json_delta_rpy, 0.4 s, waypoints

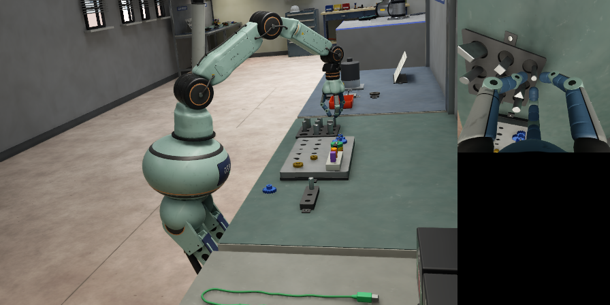R 447 414 48, -1 -1 -100, 98 -19 -1, 24, tips 0 -20 147, 17 10 146, -17 10 146. Base. Camera 627 -1763 572, -28 92 -29, 96 26 -11

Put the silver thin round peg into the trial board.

{"arm": {"position": {"x": -0.2, "y": -0.3, "z": -18.0}, "grip": 0.05, "thumb": {"thumb_x": 0.0, "thumb_y": 10.3, "thumb_z": 0.1}, "index": {"index_x": -6.6, "index_y": -4.0, "index_z": 0.9}, "middle": {"middle_x": 8.1, "middle_y": -4.1, "middle_z": 1.0}}, "base": {"forward": 0.0, "left": -0.1, "turn_left": 0.0}}
